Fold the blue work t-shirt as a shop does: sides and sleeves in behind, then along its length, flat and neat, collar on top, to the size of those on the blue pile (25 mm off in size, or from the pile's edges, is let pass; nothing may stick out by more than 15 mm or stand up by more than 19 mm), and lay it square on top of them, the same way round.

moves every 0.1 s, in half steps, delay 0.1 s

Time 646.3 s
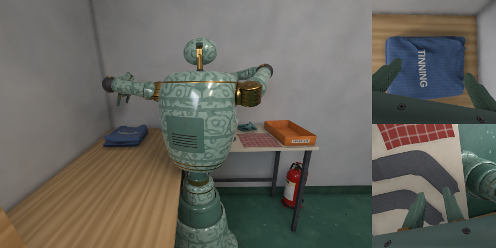C518 R566578562506599488498488401030e611512516 L369567595462592511527500596106e383520515

hold
hold
L494504487500498500500
L486512476499496498500
L476522461497494499500
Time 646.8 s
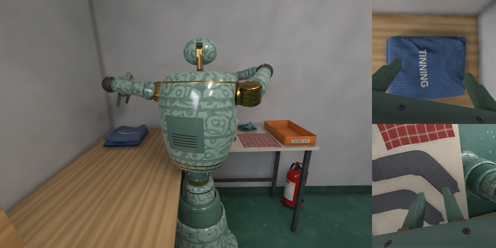C518 R566578562506599488498488401030e611512516 L368567593462592510526500596106e383520515

L470532448496494497500
L465542439496492497500
L464548435496492496500
L466554436496492496500
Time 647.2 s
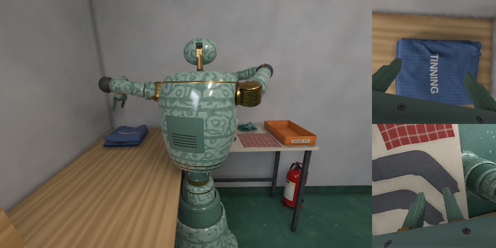C518 R566578562506599488498488401030e611512516 L361575583463593506521502598106e382519507

L468558440497494495500e498516459
L471558445496494493500e498520461
L472556453496496493500
L480544465497498495500
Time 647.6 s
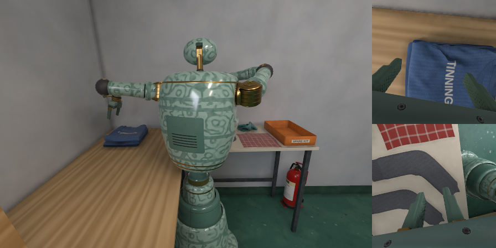C518 R566578562506599488498488401030e611512516 L355587571467594502517504598106e382522498

L488530477498498496500
L495514489
L498504496
hold
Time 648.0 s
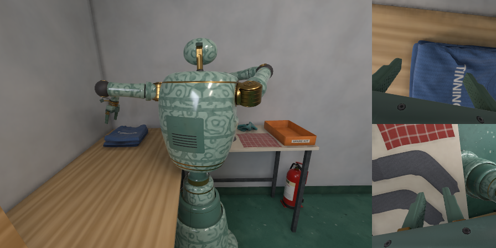C518 R566578562506599488498488401030e611512516 L352592567469595501516504599106e382524495

hold
L496508493502498499493
L493520486503496496471
L486538476505494493500
L481554471508492489474
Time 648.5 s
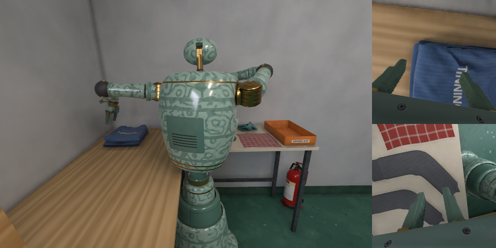C518 R566578562506599488498488401030e611512516 L352594566470595501515503599078e382525494

L480566468511490486500e501540475
L484572468511490486487e502546477
L486576471509490487500e503548483
L490578476507492488495e504546489
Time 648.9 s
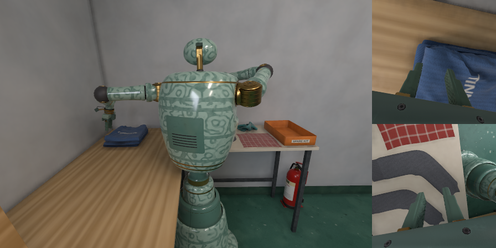C518 R566578562506599488498488401030e611512516 L348607560479598506508496600038e382532490

L495574485505494488500e504544498
L498568492503496492500
L499552498
L502536499
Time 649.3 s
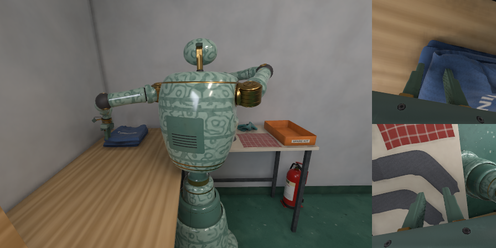C518 R566578562506599488498488401030e611512516 L346623556486599509503492600033e382541490

L502516499
hold
L499506498
hold
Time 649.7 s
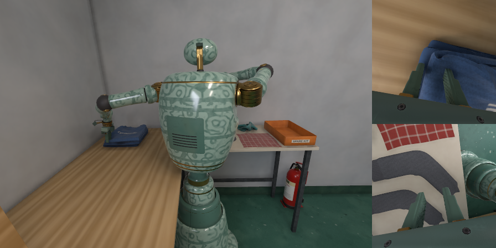C518 R566578562506599488498488401030e611512516 L346627556486599509503491600034e383543491

L499504498500500500494
L500504500
L500502500497500499495
L500500500
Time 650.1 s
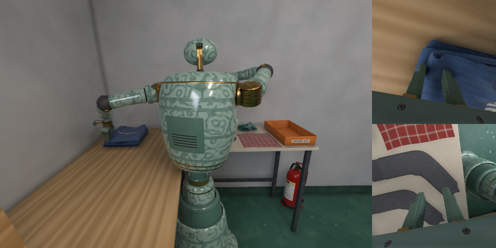C518 R566578562506599488498488401030e611512516 L346627557486598510503490599024e383543490

L498502501497500499492
L499502503
L499502503500500500495
L499502503
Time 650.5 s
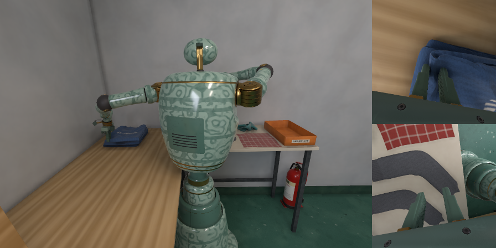C518 R566578562506599488498488401030e611512516 L346626557487599509503491600014e382543492

L500502504500500500493
L500504504498500501493
L501504506
L499504507
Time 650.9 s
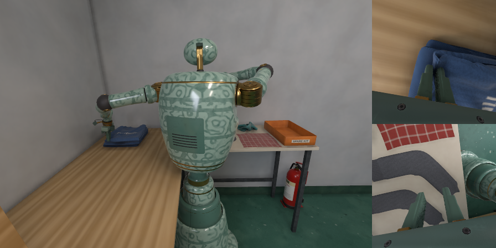C518 R566578562506599488498488401030e611512516 L346626558486599509502492600007e382543492

L500504509
hold
L501506506
L501506506502502499490
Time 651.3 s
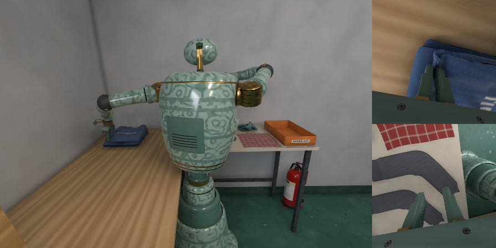C518 R567578562506599488498488401030e611512516 L346626559486599509503492600006e382543493

hold
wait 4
L500504500
L499502498
L500500496
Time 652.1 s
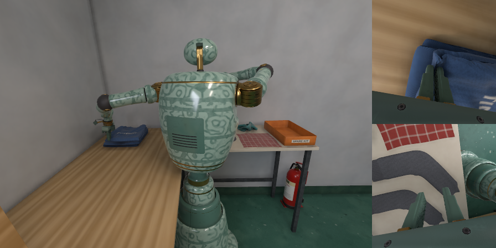C518 R567578562506599488498488401030e611512516 L346626559486599509503491600004e382543493

L501498493
L498498487497500499500
L498498483
L497498481
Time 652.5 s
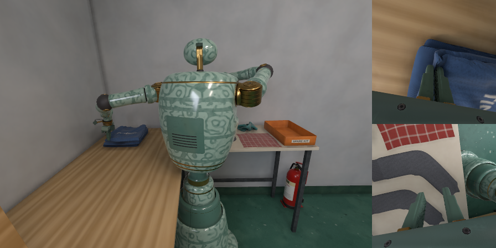C518 R566578562506599488498488401030e611512516 L346625558486599509503491600004e382542492

L498498483498500501500
L498500487
hold
L499500498
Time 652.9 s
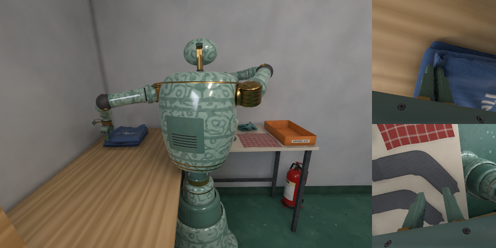C518 R566578562506599488498488401030e611512516 L346625555486599508504492600004e382541490

hold
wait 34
L499502498496498500500
L498504496491498500510
L498504492489500501509
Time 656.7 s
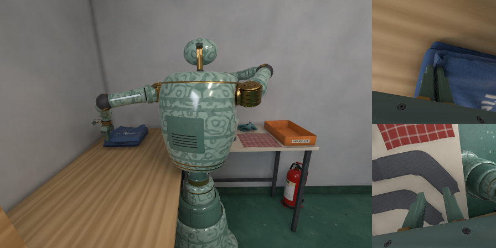C518 R566578562506599488498488401030e611512516 L345625555486599507503493600004e382541491

L498504487489500501511
L497502481e499504498
L497502477
L499500476
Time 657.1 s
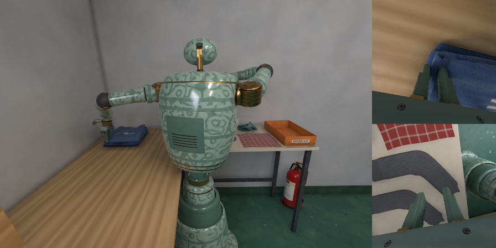C518 R566578562506599488498488401030e611512516 L345626553486599501503500600015e382541492

L501494479500502500505
L503476487
L504460494500500500507
L503458501498500501500
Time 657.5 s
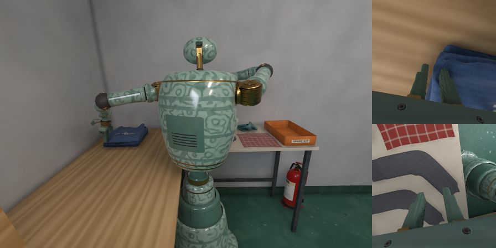C518 R566578562506599488498488401030e611512516 L345624549486599501503500600020e382539488

L504464509499502503518
L510458520498506505500
L513444527499508507520e500472504
L519434533498508510500e499474507
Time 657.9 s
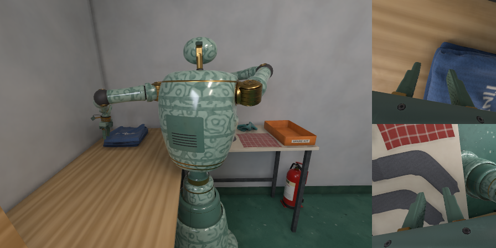C518 R566578562506599488498488401030e611511516 L346616551484599500505501600045e382534488

L523432538498508510518
L526432543495508509500
L528440542495508507516
L531444545495508507500
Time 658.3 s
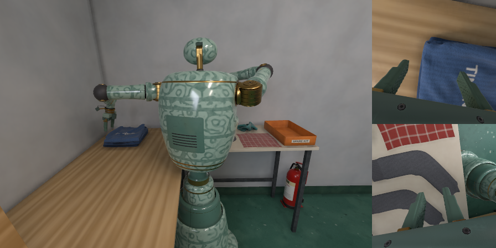C518 R566578562506599488498488401030e611512516 L351602558478597500511503599083e382527490

L532450542495508507507
L525464532
L518476522499502503500
L508488512499502503500
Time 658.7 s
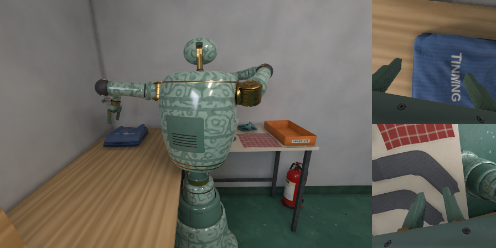C518 R566578562506599488498488401030e611512516 L358592566473596498516507599106e382522497

hold
hold
hold
L506490508
L513478522503502501500e500504509
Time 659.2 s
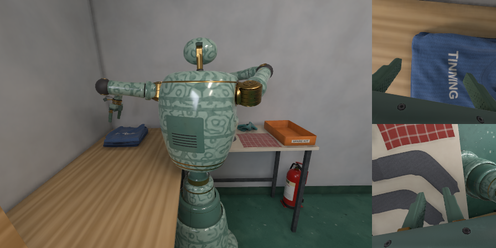C518 R566578562506599488498488401030e611512516 L359591568472596497517507598106e382521498

L523460542504506504500
L531446558507508505500
L536440565507508505500
L536440565507508505500
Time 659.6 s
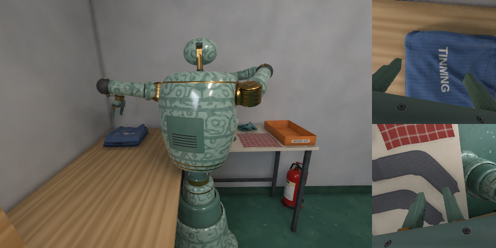C518 R566578562506599488498488401030e611512516 L363584576470595501520505598106e382521502

L535440563505508506500e503498547
L533442562505508506500e504504549
L527454549506506504500
L519468533504504503500
